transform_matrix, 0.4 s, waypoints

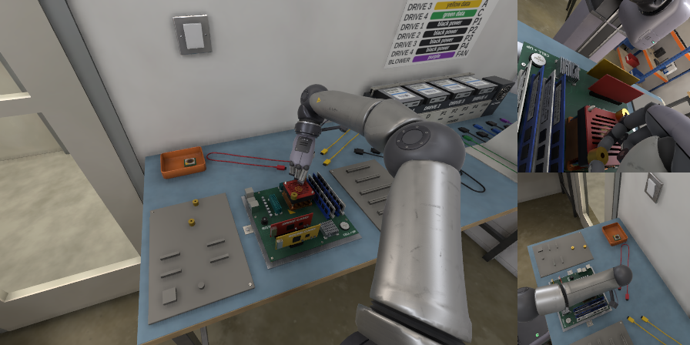R 442 -358 57, 0 -1 -100, -61 79 0, 4, tips 13 27 90, 15 49 92, 5 38 53, -8 36 47. Base. Head -30 42. Camera 123 -43 475, 64 -37 -67, -50 -87 0
matrix: -0.790 -0.613 -0.005 0.442 -0.613 0.790 -0.009 -0.358 0.009 -0.004 -1.000 0.057; gripper: 0.004; thumb: 0.013 0.027 0.090; index: 0.015 0.049 0.092; middle: 0.005 0.038 0.053; ring: -0.008 0.036 0.047
base: 0.000 0.000 0.000
head: -0.525 0.732

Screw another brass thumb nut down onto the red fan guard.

matrix: -0.996 0.087 -0.002 0.444 0.087 0.996 0.003 -0.361 0.002 0.003 -1.000 0.056; gripper: 0.000; thumb: 0.016 0.041 0.084; index: 0.018 0.035 0.083
head: -0.527 0.732
